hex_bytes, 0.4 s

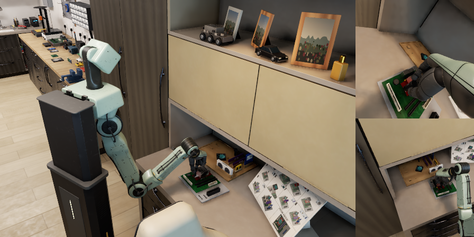R 108 1057 1363, 0 100 0, 50 0 87, 13, tips 18 33 149, 23 77 150, 8 54 84, -13 51 75. Base. Camera 1148, 0 47 88, 100 -1 0

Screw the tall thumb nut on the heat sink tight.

800800800800800800FFF7858937F888377B7F5800800800800800800800800800
